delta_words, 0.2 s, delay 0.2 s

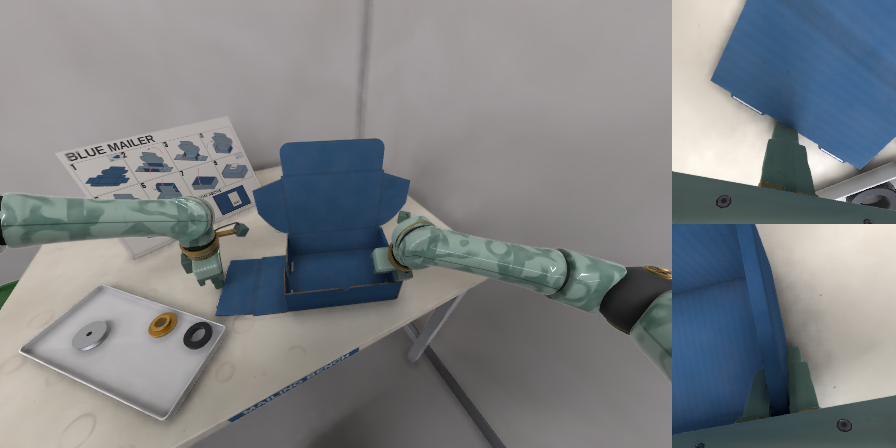R 133 470 353, -5 91 42, 99 -1 13, 9. L -289 478 315, -7 100 -2, 46 2 -89, 0. Base. Head 0 42. Camera 496, 0 67 74, 100 0 0

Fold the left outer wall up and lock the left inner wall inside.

R down 11 tipnear 1 close 5 L right 13 up 26 near 4 tipaway 2 cw 5 tipright 10 open 1 B500500500
